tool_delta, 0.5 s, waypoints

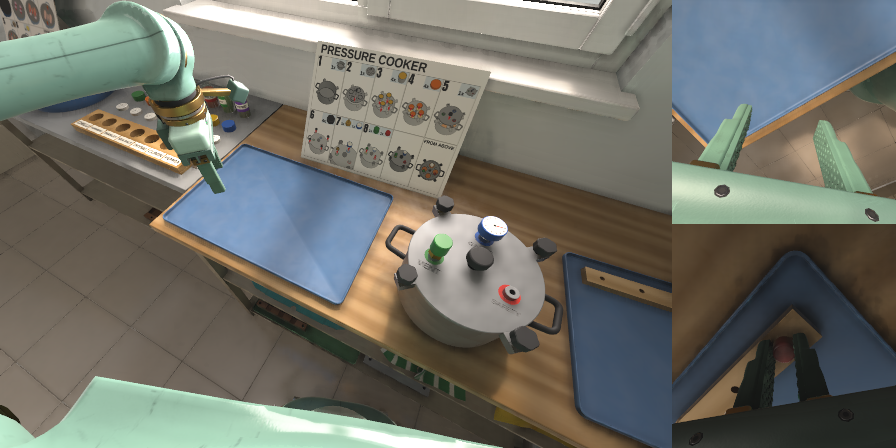R 692 503 178, -1 100 1, 55 1 -83, 18. L -222 342 362, 1 100 1, 31 1 -95, 56. Base. Head 8 54. Camera 1316, 0 81 59, 100 0 0

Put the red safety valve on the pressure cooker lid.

R462476434500499512482 B500500500
